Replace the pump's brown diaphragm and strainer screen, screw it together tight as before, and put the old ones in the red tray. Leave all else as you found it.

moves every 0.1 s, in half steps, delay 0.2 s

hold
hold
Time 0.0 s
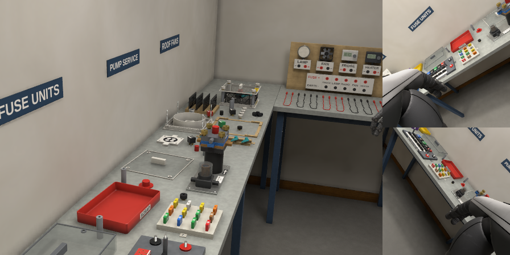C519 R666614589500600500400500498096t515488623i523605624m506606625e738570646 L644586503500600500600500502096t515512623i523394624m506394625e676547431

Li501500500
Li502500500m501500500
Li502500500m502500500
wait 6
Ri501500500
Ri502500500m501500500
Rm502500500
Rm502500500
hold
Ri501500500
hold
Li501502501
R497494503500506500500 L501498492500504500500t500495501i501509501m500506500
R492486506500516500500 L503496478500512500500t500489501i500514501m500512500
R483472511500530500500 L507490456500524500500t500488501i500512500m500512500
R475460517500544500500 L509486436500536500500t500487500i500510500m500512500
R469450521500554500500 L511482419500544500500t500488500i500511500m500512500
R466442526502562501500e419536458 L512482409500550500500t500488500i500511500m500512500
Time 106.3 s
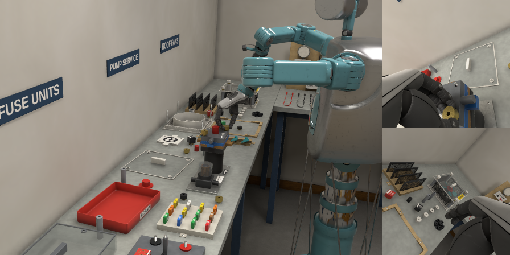C519 R578609771500600500501500600096t515488623i524605624m506606625e636561789 L537633648500600501591500540014t512467623i524439625m507437625e552568584

L501500498500456500500t500501500i500499500m501500500
L503500499501482498500i500499500m500499500e501488511
Lt499501500i500499500m500498500
Lt499501500i499499500m500497500
L500500500t500505500i499496500m500495500
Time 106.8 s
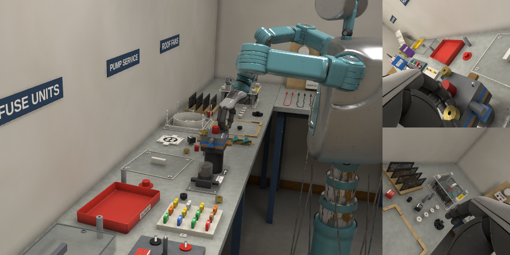C519 R578610771500600500501500600096t515488623i524605624m506606625e636561789 L537633647500600500560500580019t515470624i525436626m506437625e551561600

Lt500505500i499495499
hold
L500500500500508500500i500498500
L500498500502546501500
L498498499502588501500
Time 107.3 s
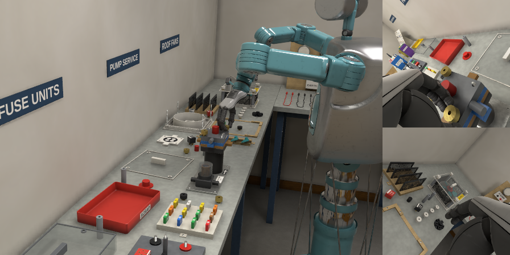C519 R578609771500600500501500600096t515488623i524605624m506606625e636561789 L537633647501600500560500580029t515475624i524431625m506431625e551561600

L501498498500610500500e513476420
L500498500500616500500i500501500m501497501
L496498501500618500500e530486394
L496498499502616501500m501494502
L501498498502616501500m500499500e544492401
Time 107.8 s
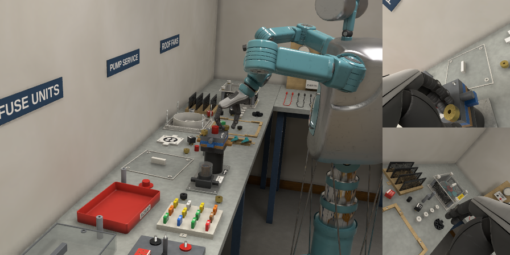C519 R578609771500600500501500600096t515488623i524605624m506606625e636561789 L538632647500600499600500509029t515475624i524431625m506432625e553557585

L503500499501612498500
L498498499501594498500
L498498499503574499500e519470481
L498500499503562499500
L498498499502558501500
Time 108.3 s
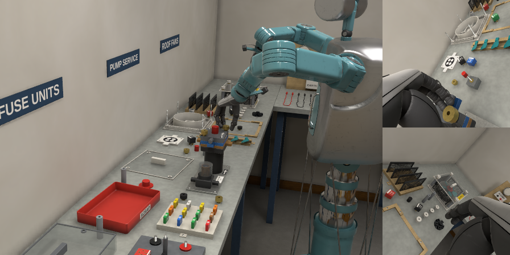C519 R578609771500600500501500600096t515488623i524605624m506606625e636561789 L538632647501600499565499424030t515475624i524431625m507430625e563554563

L496500501501552503500
L496498501501548503500e498518495
L498500499500546500500e494558481
L501500498501546498500
L501500498500552500500
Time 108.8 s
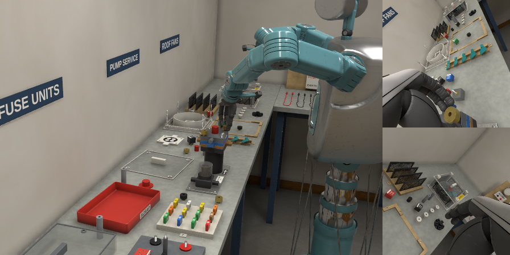C519 R578610771500600500501500600096t515488623i524605624m506606625e636561789 L537632647500600500523500403030t515475624i524431625m507430625e564549564

L500500500499570502500
L500500500500586500500
L499500502500600500500e465534560
L499502502500610500500
L499500502500616500500e463516597
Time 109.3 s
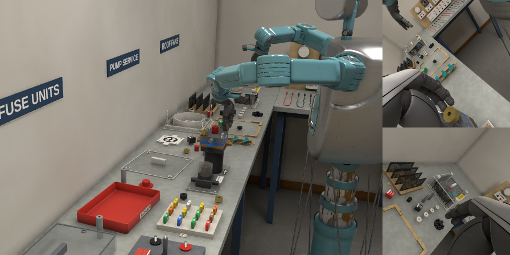C519 R578609771500600500501500600096t515488623i524605624m506606625e636561789 L537632646500600500462500407030t515475624i524431625m507430625e560563565

L500502500500616500500
L500502500499616502500e474506607
L498504499499616502500
L497504501497616503500e491496594
L497504501497614503500i500501500m500501500
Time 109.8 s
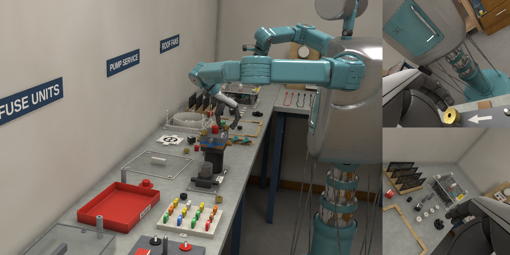C519 R578610771500600500501500600096t515488623i524605624m506606625e636561789 L537632647501600501401501485030t515475624i524431625m507430625e551568589

L498502499497588503500t500496500i500505500m500505500
L498500499499550502500
L499500497499522502500i500505500m500505500
L498500499t500497500i500504500m500505500
Lt500497500
